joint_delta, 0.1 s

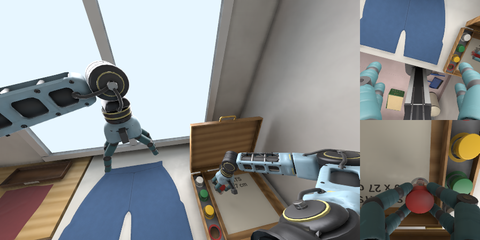R joints 24 82 -61 111 67 -59 -42, 339 -389 112, 0 0 -100, 26 97 0, 20, tips 19 -18 130, 19 18 130, -19 20 130, -19 -21 130. L joints 114 14 -88 90 -67 98 -12, 411 -15 492, 0 0 -100, 0 -100 0, 112, tips 19 66 131, 19 -66 131, -19 -66 131, -19 66 131. Torso joints 823. Base. Head -26 34. Camera 133 -41 782, 74 -36 -56, -43 -90 0

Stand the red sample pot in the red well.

R460555476590456543575485t500505498i500489497m500485495r500514495
